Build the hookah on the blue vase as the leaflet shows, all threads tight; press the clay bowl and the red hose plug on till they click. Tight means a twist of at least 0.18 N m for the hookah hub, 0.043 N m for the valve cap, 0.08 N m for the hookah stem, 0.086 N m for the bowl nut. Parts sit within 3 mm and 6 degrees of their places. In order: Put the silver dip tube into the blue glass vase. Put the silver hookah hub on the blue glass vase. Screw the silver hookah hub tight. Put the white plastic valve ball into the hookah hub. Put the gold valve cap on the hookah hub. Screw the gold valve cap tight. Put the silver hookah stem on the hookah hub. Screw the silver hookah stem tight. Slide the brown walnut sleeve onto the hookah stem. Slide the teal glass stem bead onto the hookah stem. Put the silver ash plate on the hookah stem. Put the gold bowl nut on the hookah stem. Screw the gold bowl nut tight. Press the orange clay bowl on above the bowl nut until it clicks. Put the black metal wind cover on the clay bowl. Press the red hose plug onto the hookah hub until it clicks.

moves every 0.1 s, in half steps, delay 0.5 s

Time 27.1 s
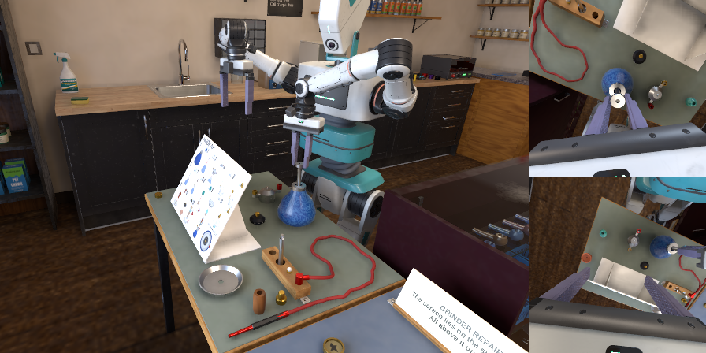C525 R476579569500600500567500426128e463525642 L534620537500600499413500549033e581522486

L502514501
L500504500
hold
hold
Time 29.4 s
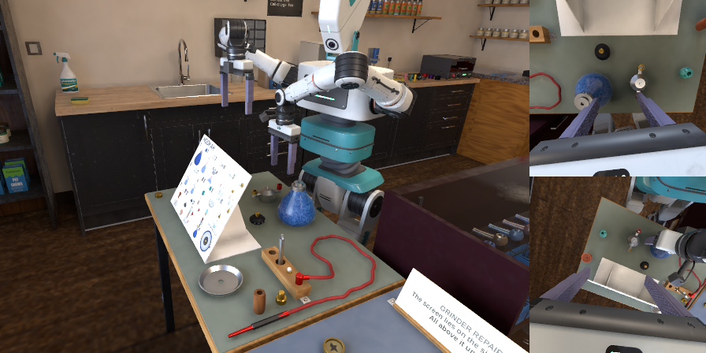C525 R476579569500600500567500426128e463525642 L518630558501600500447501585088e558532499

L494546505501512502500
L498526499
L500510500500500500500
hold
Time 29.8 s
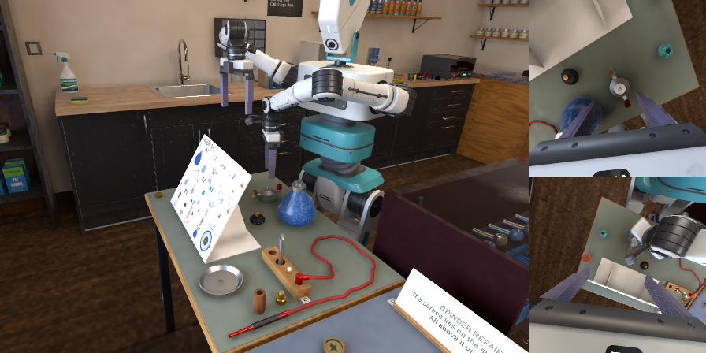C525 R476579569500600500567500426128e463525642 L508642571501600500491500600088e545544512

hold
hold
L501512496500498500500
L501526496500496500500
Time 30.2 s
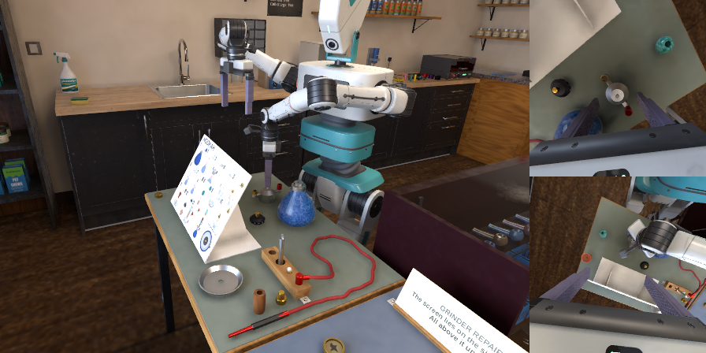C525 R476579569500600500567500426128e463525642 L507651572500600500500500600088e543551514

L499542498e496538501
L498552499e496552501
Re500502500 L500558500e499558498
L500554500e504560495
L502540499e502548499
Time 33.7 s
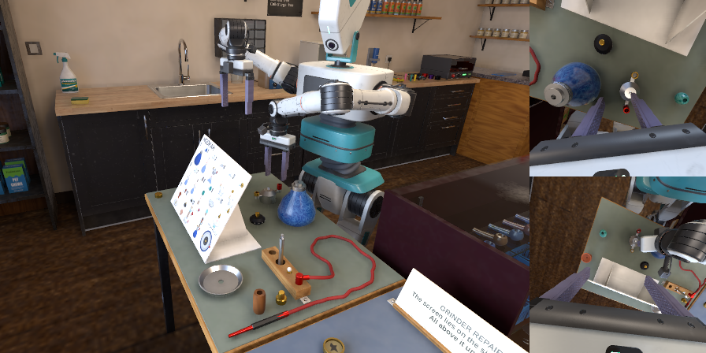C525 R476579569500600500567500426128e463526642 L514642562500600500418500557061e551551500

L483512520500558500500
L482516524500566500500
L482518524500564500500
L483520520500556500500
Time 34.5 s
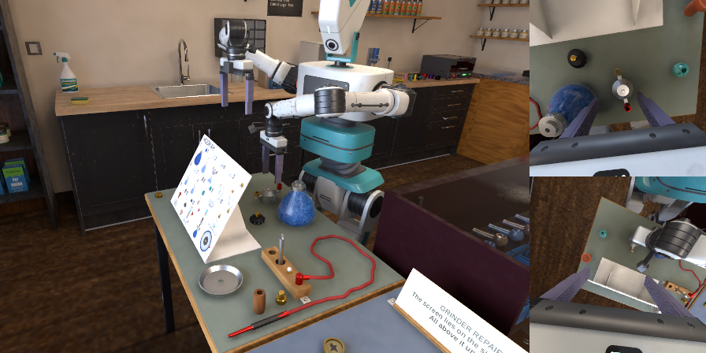C525 R476579569500600500567500426128e463526642 L510645567500600500459500591088e547555505

hold
L500500500500500500500
hold
L500508500
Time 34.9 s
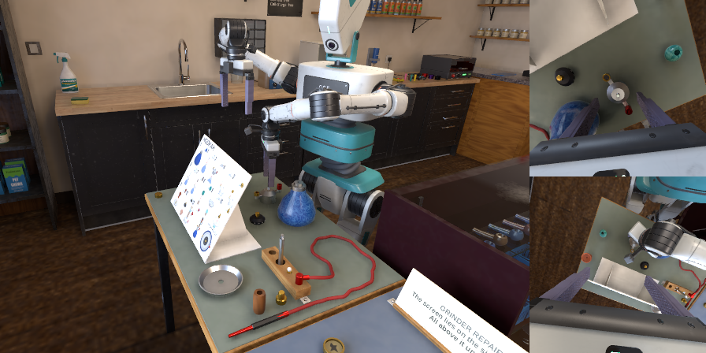C525 R476579569500600500567500426128e463526642 L508650569500600500483500599088e545558509

L499520502
L499538502500498500500
L500552500
L500558500
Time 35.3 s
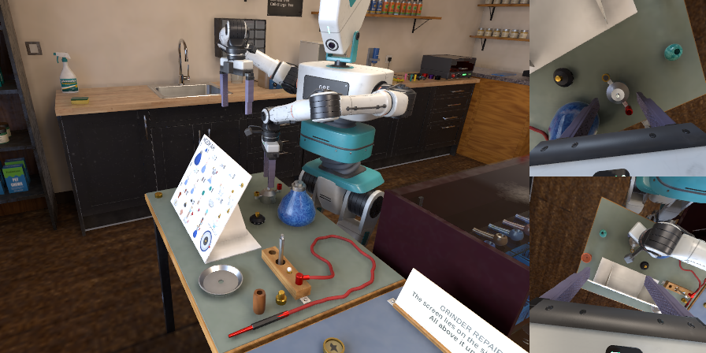C525 R476579569500600500567500426128e463526642 L508650570500600500484500599088e545559508

L500558500
L500550500
L500536500
L500520500
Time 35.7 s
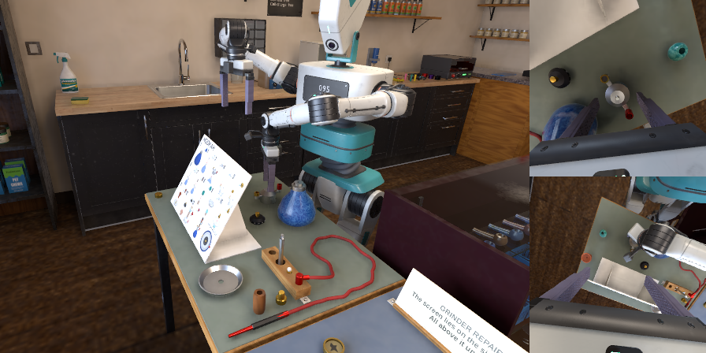C525 R476579569500600500567500426128e463526642 L508656570500600500483500599088e544562509

hold
hold
L500500500500500500473
hold
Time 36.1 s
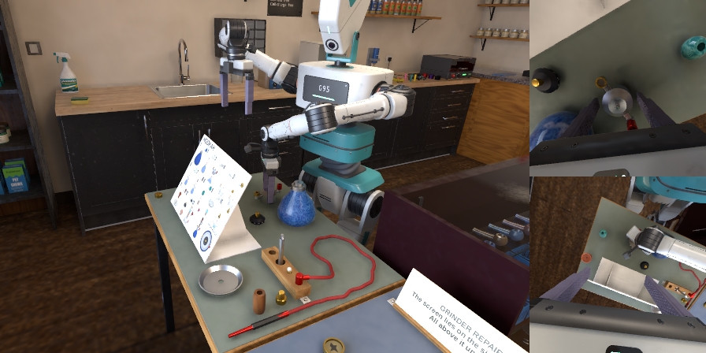C525 R476579569500600500567500426128e463526642 L508668570500600500483500599088e544569511

hold
hold
hold
hold
hold
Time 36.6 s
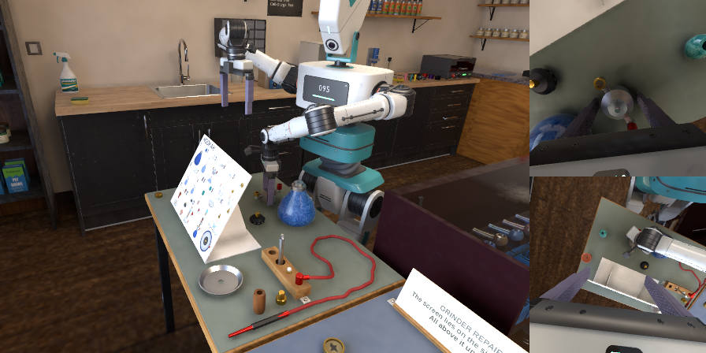C525 R476579569500600500567500426128e463526642 L508670570500600500483500599088e544571512

hold
L500484500
L501464498500496500500
L504446493500476500500
L513432485500454500500
L519426479500434500500
L521428473498422499500e521446467
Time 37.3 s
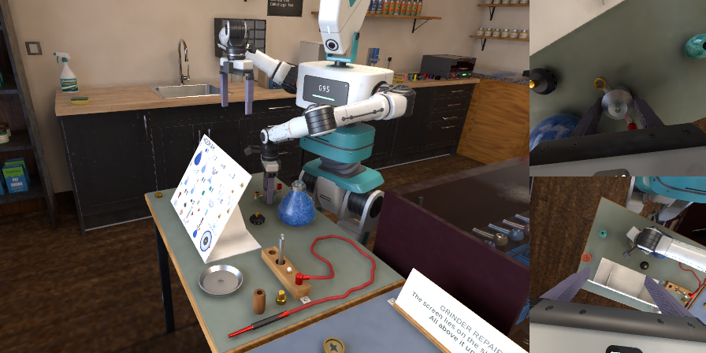C525 R476579569500600500567500426128e463526642 L508670570500600500483500599066e544571512

L521432473501416498500
L523434473501414498500
L523440472500414500500
L521446473498414499500
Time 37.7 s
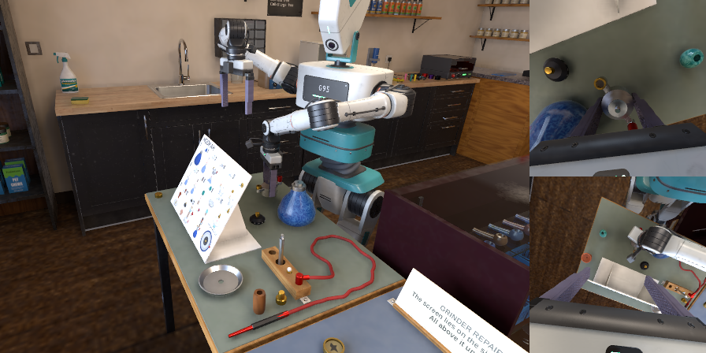C525 R476579569500600500567500426128e463526642 L509659568500600500465500594066e545564508

L520454475500412500500
L520460477500412500500
L517466478500414500500
L517470478500414500500e524468484
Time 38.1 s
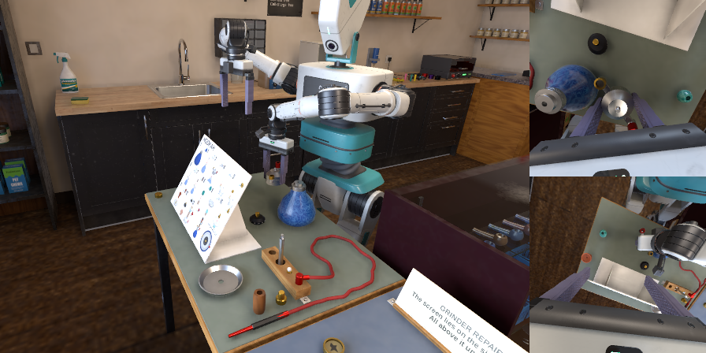C525 R476579569500600500567500426128e464526642 L514644562500600500417500556066e550554500

L517476480500414500500e523468486
L517480480501414498500e522472488
L515482479501414498500
L514484481500414500500
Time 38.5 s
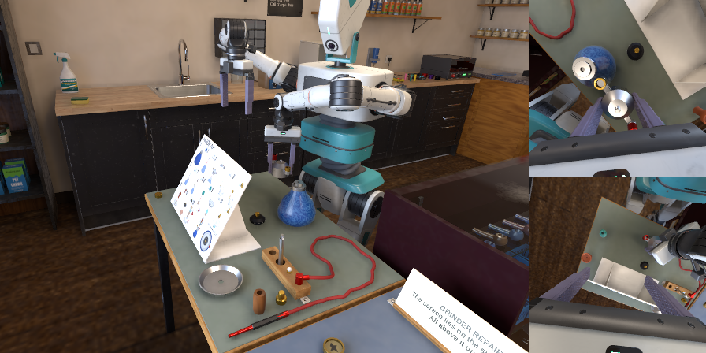C525 R476579569500600500567500426128e464526642 L519633556500600500400500492066e557546495

L513488483498414499500
L515490484498414499500
L513492483498414499500
L513494483500414500500
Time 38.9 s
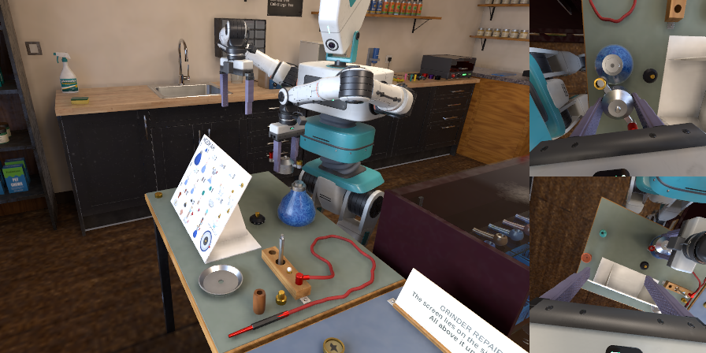C525 R476579569500600500567500426128e463526642 L522628552500600500426500433066e562540491

L513498483500412500500e520476496
L512498483499412502500
L513498485499414502500
R502502501 L513498485500414500500
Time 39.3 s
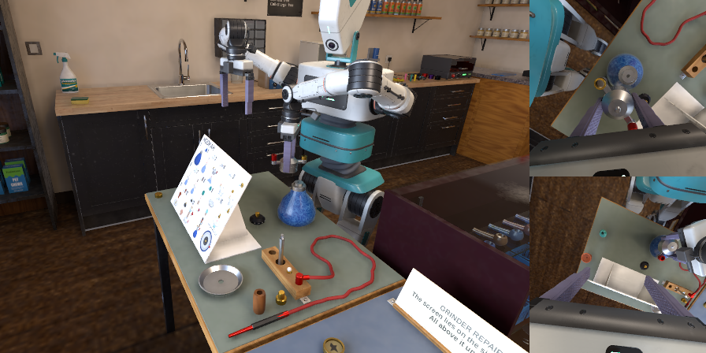C525 R476579569500600500567500426128e463526642 L526625548500600500483500402066e566535489

R509514497500500494500 L513500485501414498500
R520528496499502483500 L513500483498414499500
R535542494500504473500 L512502483498414499500e515476505
R551556490498506464500 L511504485500418500500e515478505
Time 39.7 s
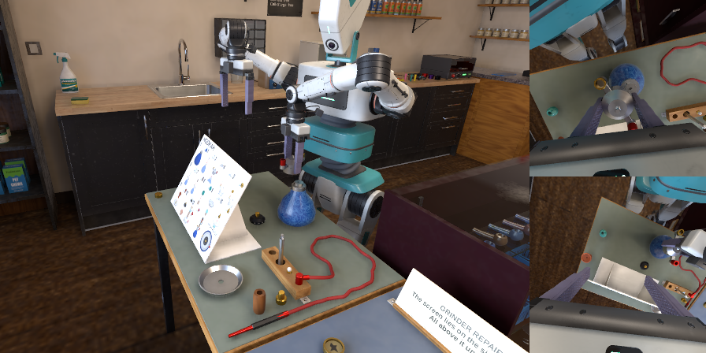C525 R476579569500600500567500426128e463526642 L528625544500600500547500412066e571530488

R568566489499508454500 L510506486500428500500
R581570489500514446500 L509508490500442500500
R587564489500520439500 L506514494500462500500
R589556490503524436500e485568516 L503516497500480500500
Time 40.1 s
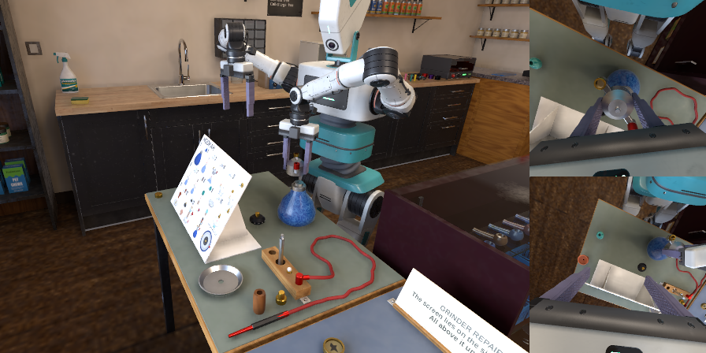C525 R478582569506600500567496426128e462528642 L531625541500600500591500459066e574527488

R585548488505530435500e490564520 L502510499500492500500
R577540486509534438500
R567532485510538440500
R555530483514540441500
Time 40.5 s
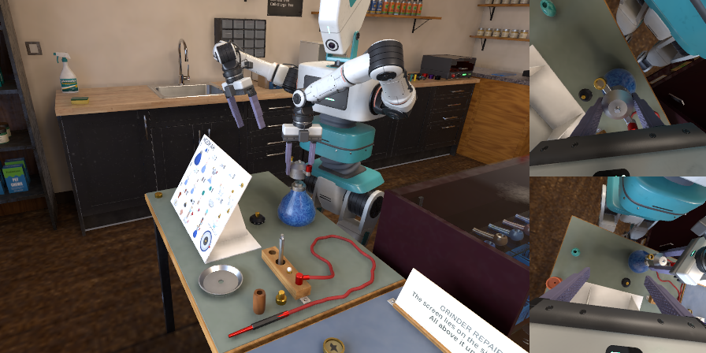C525 R492596566539592498556475421128e458539642 L534627538500600500599500513066e577523488

R539532483519542445500
R525538478522544448500
R513552477525546451500e510554522
R499568475528544456500e510552514
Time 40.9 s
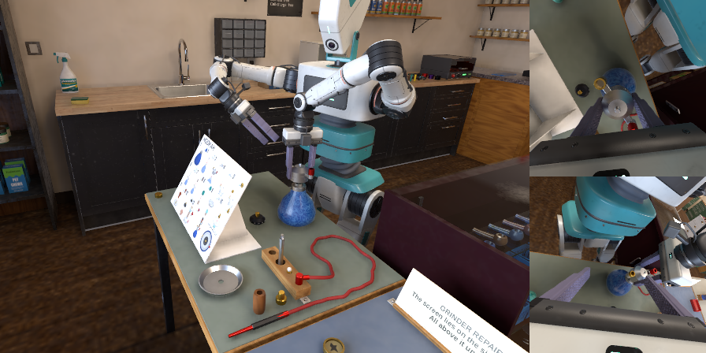C525 R511607564576564488521459411128e456553646 L534629537500600500597500523066e577523488

R488580471523534467500e508556494 L500498500500498500500
R482588469517522480500e506556475
R482582469509512490500e503548461
R486566471
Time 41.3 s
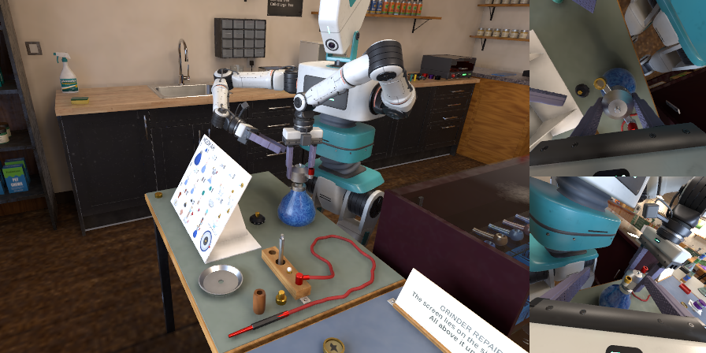C525 R520614559589531467475473407128e457568652 L534629537500600500597500522066e577523488

R492548479
R496530486
R497514495
R498504499
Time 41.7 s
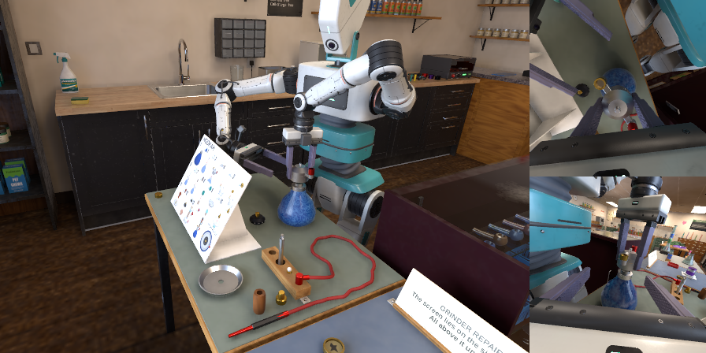C525 R519631553584515448448499415128e458580651 L534629537500600500597500523066e577523488

hold
R500500500
R502500499
R511502493
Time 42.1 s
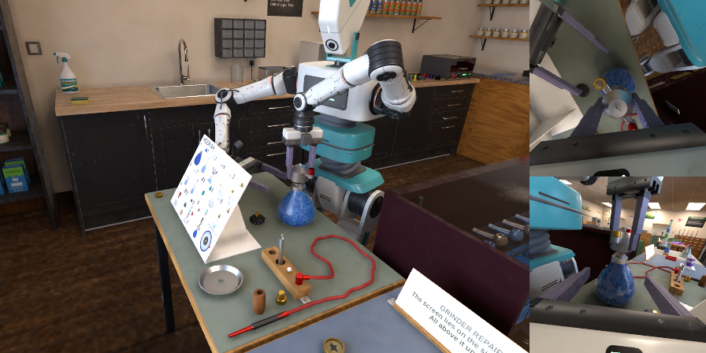C525 R516643548584515447447500415128e459587644 L534629537500600500597500523066e577523488

R524504484
R542506473
R557508465
R565512459
R567514458e510524455
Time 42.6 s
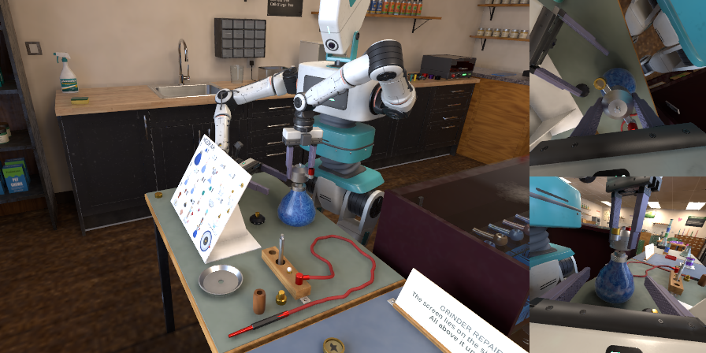C525 R517643548583515447446500416128e459587644 L534629537500600500597500523066e577523488

R560510462e509520457
R549508469e510518467
R536506478e509514478
R523504486
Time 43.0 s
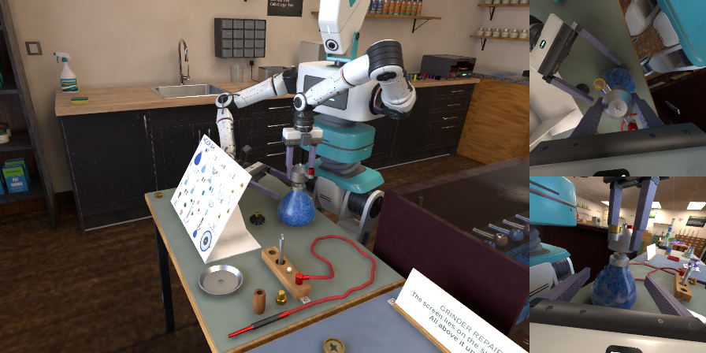C525 R527645542584515447447500416128e460591639 L534629537500600500597500523066e577523488

R511502493
hold
hold
R499500502500500500460
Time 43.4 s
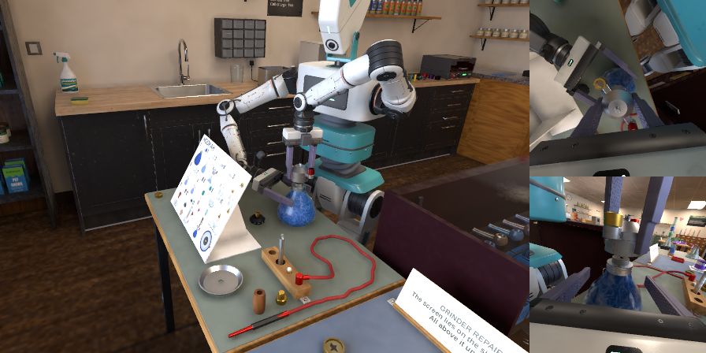C525 R539647534584515447447500415128e462596630 L534629537500600500597500523066e577523488

R500500500500500500460
R500500500500500500460
R500500500500500500460
R500500500500500500476
hold
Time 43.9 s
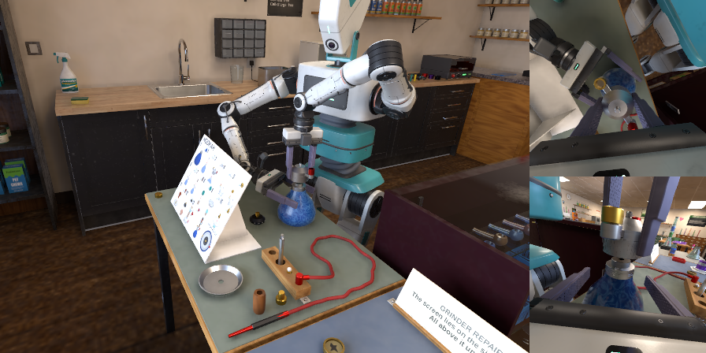C525 R541648532583515447446500416128e463597628 L534629537500600500597500523066e577523488

hold
hold
hold
hold
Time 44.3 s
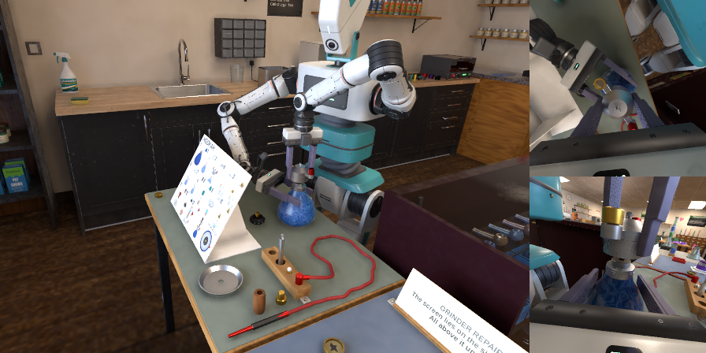C525 R541647532584514447447500415088e463597628 L534629537500600500597500523066e577523488

L498506499
L498514499500502500500
L501518498
L502520499
L500520500
L500518500
L500516500
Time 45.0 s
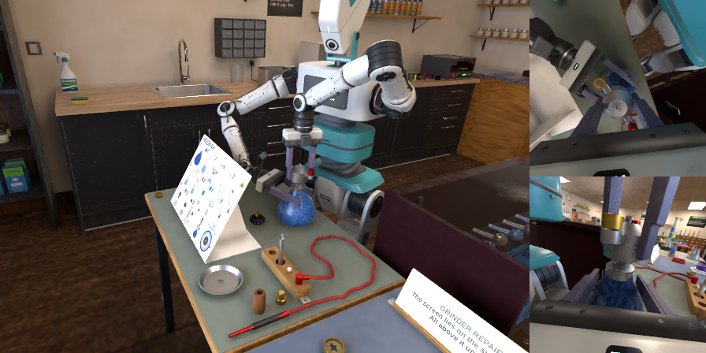C525 R541647532584514447447500416086e463597628 L534630537500600500597500523066e576524488

L501518498
hold
hold
L498504499500544500500
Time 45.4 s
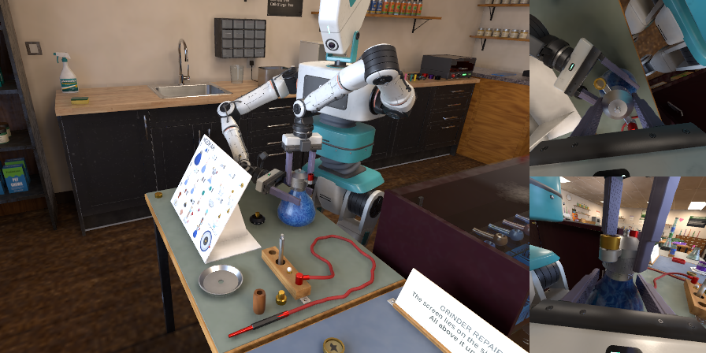C525 R541647532584514447447500416086e463597628 L534635537500600500597500522066e574526488

L498504499500590500500
L498504499500606500500
L498504499500606500500e497514497
L498504499500606500500
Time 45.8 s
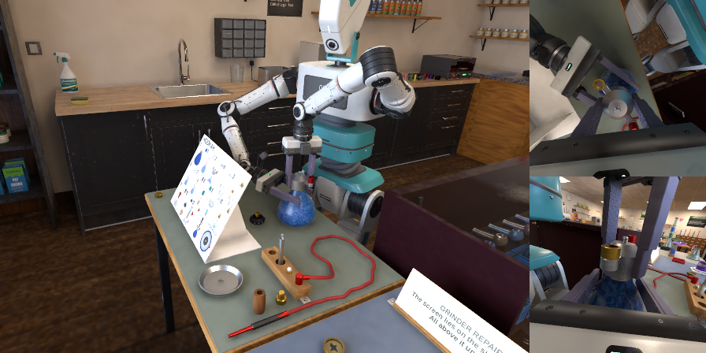C525 R541647532584514447447500416086e463597628 L534637537500600500597500522066e573527488

L498504499500606500500
L498504499500606500500
L498504499500606500500
L498504499500606500500e496512499
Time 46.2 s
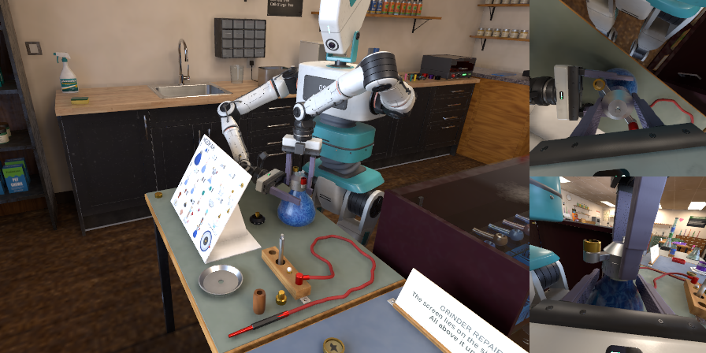C525 R541647532584514447447500416086e463597628 L534637537500600500592500461066e573530486

L498504501500608500500
L498504501500608500500
L498504501500606500500
L498504501500606500500e499510498
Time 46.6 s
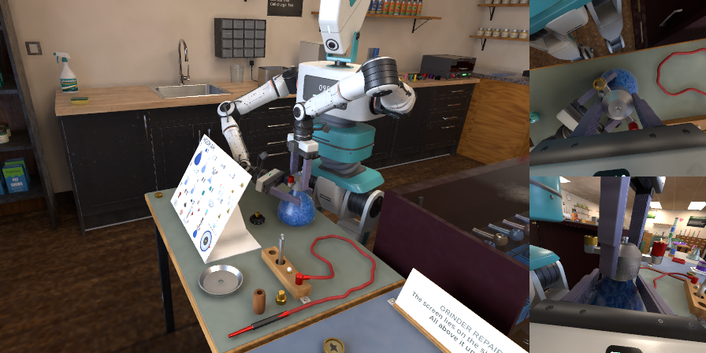C525 R541647532584514447447500416086e463597628 L534637537500600500536500407066e574533485

L498504501500606500500
L498504501500606500500
L498504501500608500500e496508501
L498504501500608500500
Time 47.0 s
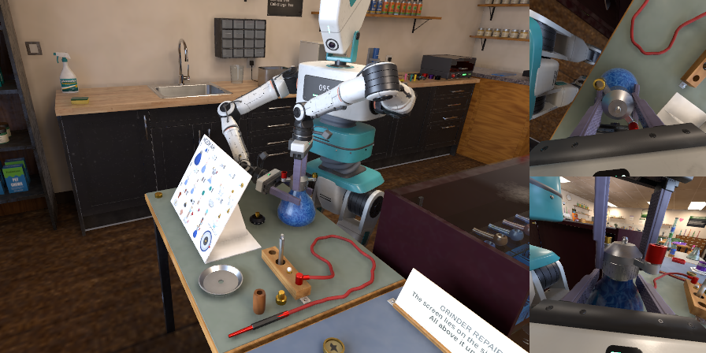C525 R541647532584514447447500416086e463597628 L534637537500600500457500410066e574536483

L498504501500606500500
L499504502501606498500
L499502502501606498500e496508501
L499502502501606498500
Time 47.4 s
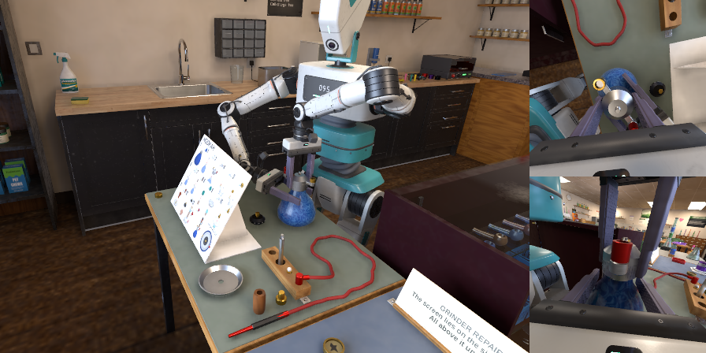C525 R541647532584514447446500416086e463597628 L534637537500600500405500468066e575538482

L499502502501606498500
L499500502501608498500e495506503
L499500502501608498500
L499498502500606500500
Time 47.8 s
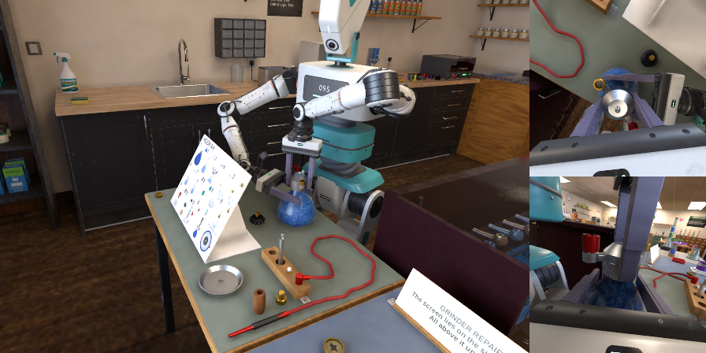C525 R541647532584514447446500416086e463597628 L534637537500600500411500546066e575540481

L499496502500606500500e498504501
L500496500500606500500
L500496500500598500500
L500496500500560500500
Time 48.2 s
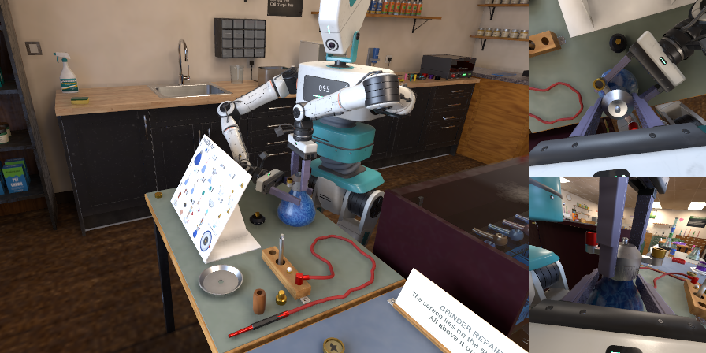C525 R541647532584514447446500416086e463597628 L534638537500600500472500596066e575541481

L500496500500520500500
hold
hold
L500498500500500500518
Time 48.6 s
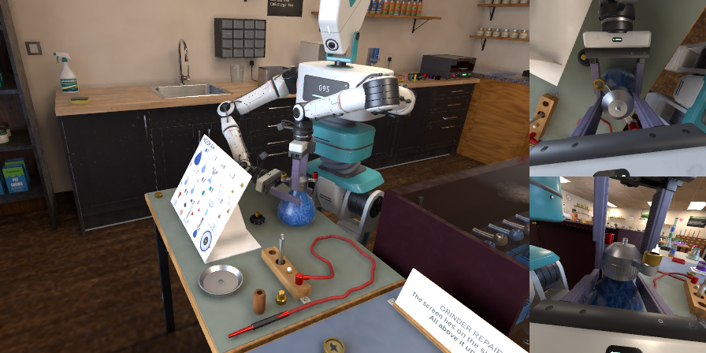C525 R541647532584514447446500416086e463597628 L534638537500600500550500587066e575543480

hold
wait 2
L500500500
hold
L500488500500474500500e501486504
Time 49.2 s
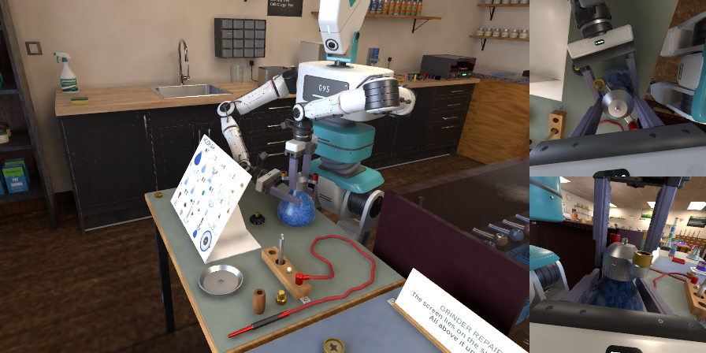C525 R541647532584514447446500416086e463597628 L534638537500600500564500577066e575544480

L500468500500428500500e506470506
L500452500500398500500e513462506
L501448498500388500500e515460507
L501454498500388500500e514460508
L500466500500388500500e510466509
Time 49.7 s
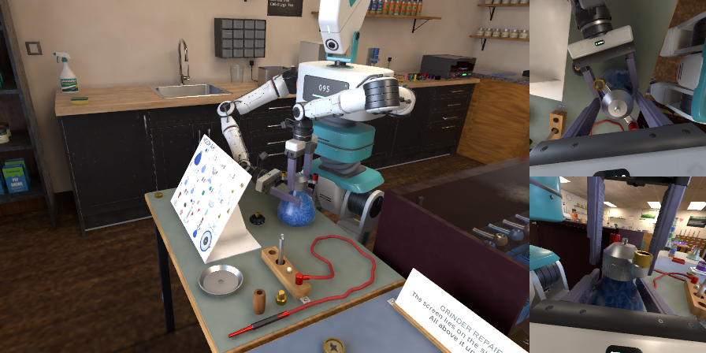C525 R541647532584514447446500416086e463597628 L534637537500600500564500577084e575544480

L500480500500388500500e505472510
L498494499500388500500e501476511
L500500500500386500500
L501500498500386500500e502476513
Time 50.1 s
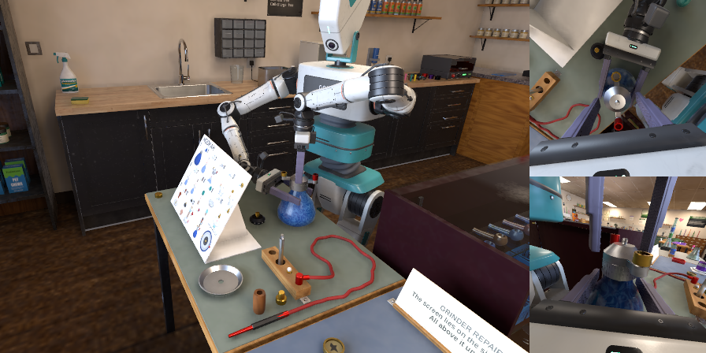C525 R541647532584514447446500416086e463597628 L534628537500600500502500600084e578536481

L500500500500388500500
L500500500500388500500e501472517
L500500500502388501500
L500500500499388502500
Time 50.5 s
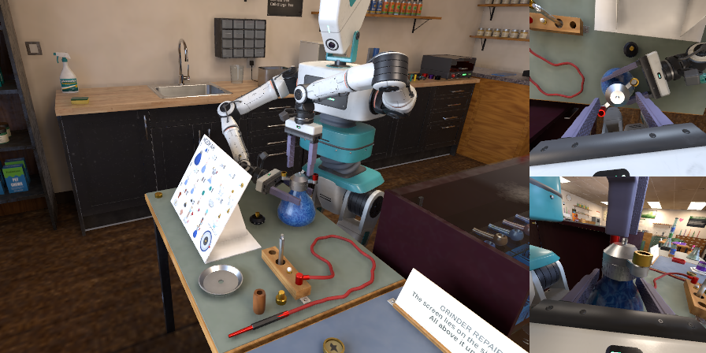C525 R541647532584514447447500416086e463597628 L534623537500600499426500567084e579529483

L500514500500388500500e492472525
L500536500500388500500
L499550498499386502500
L501554498499386502500
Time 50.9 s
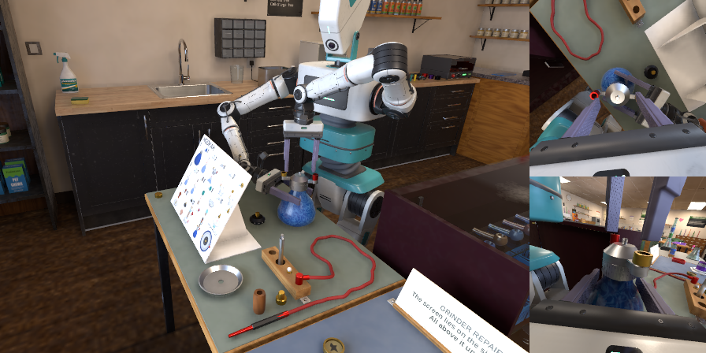C525 R541647532584514447446500416086e463597628 L534623537501600499401501487084e579524487

L500546500500404500500
L500532500500434500500e476496524
L500520500500462500478
hold
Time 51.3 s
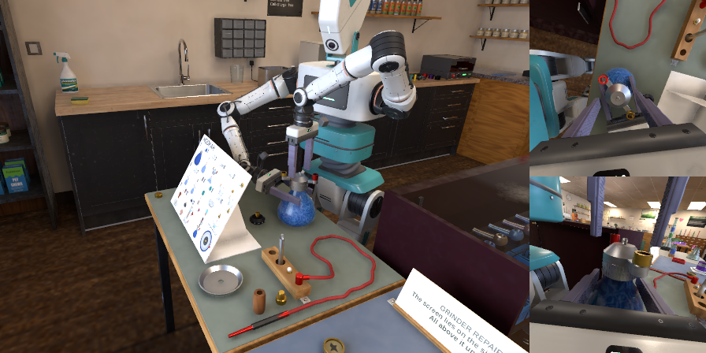C525 R541647532584514447446500416086e463597628 L534627537501600500445500416084e577518492

hold
L498500499499500502500
hold
hold
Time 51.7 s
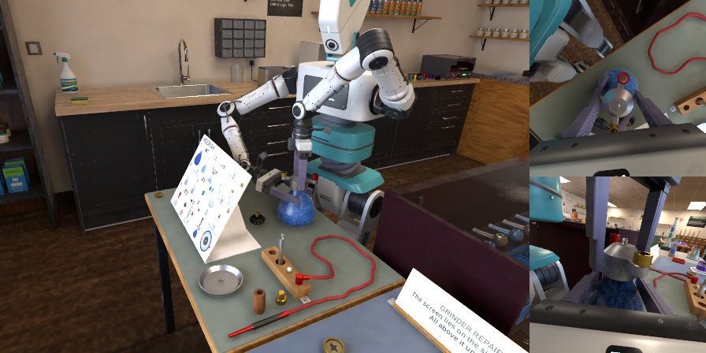C525 R541647532584514447446500416086e463597628 L534637537501600500512500401084e571518497

hold
hold
L500500500500524500500
L500500500500568500500
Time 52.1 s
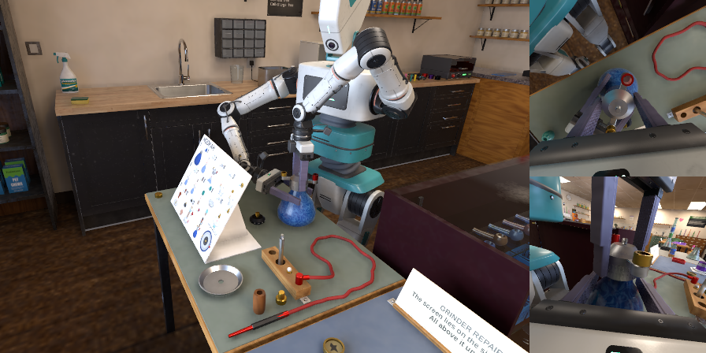C525 R541647532584514447447500416086e463597628 L534638537500600499519499402065e570517498

L500500500501598498500
L500500500501604498500e502524480
L500500500500606500500
L500500500500606500500
L500500500501606498500
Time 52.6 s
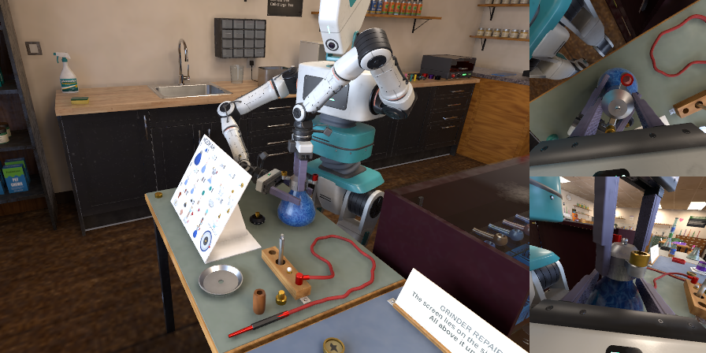C525 R541647532584514447447500416086e463597628 L534638537500600500504500400066e570518498

L500500500501606498500e503522484
L500500500501606498500
L500500500501606498500e504516489
L498500499501606498500
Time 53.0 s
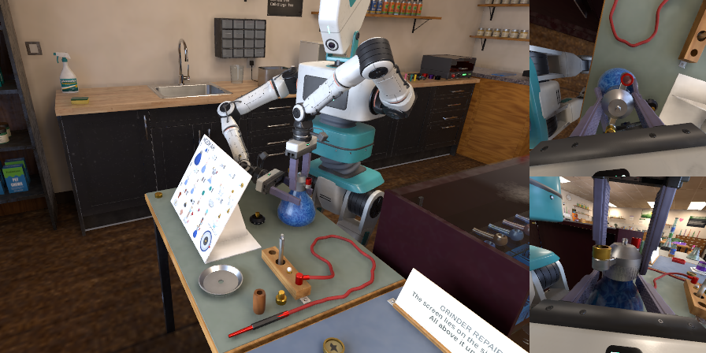C525 R541647532584514447446500416086e463597628 L534638537500600499431500427066e571523493

L498500499501606498500
L498500499501606498500e500514492
L498500499501606498500
L498500499499606498500
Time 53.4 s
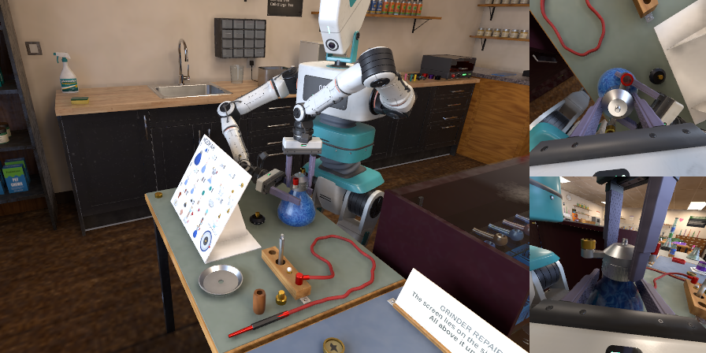C525 R541647532584514447446500416086e463597628 L534638537500600499400500500066e572528489

L498500499499606498500e497512495
L498500499499606498500
L498500499500606500500e498508499
L498500501500606500500
